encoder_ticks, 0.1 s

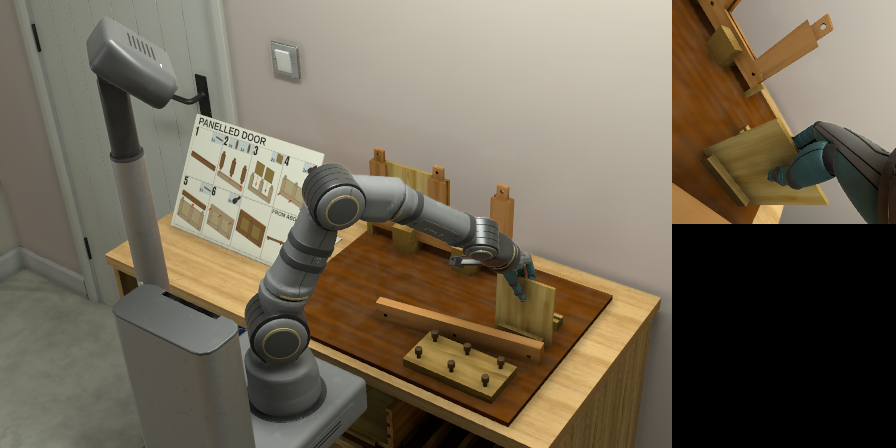R joints 42 19 8 108 37 16 -73, 491 -252 121, 5 -25 -97, 100 1 5, 3, tips 13 31 105, 21 46 106, 6 47 106. Torso joints 574. Base. Camera -887 -927 1269, 65 53 -54, 60 -80 -6
2521,2264,2138,3280,2471,2226,1220,3,13,31,105,21,46,106,6,47,106,574,0,0,2048

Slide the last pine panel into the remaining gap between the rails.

2466,2220,2082,3239,2399,2317,1317,0,14,45,100,19,42,103,5,42,103,574,0,0,2048
